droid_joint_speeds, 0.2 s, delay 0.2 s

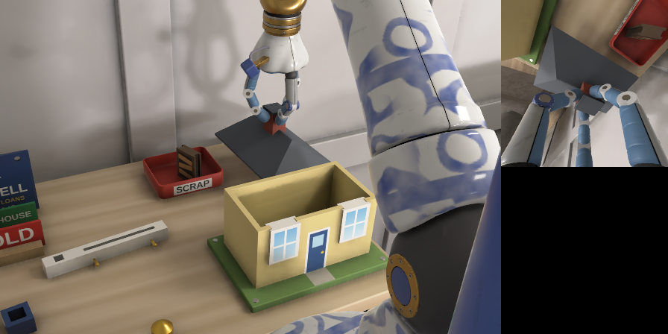R joints 17 47 -9 70 7 63 -19, 598 -216 131, 1 -1 -100, 99 -11 1, 20, tips 0 -13 145, 17 8 146, -20 11 146. Torso joints 528. Camera -135 331 597, 70 -47 -53, -55 -84 2

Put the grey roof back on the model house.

[0.07, -0.38, 0.12, 0.19, -0.07, 0.17, -0.47, 0.97, 0.000, 0.000, 0.000, -0.005, -0.005, 0.000, 0.006, -0.005, -0.001, 0.000]
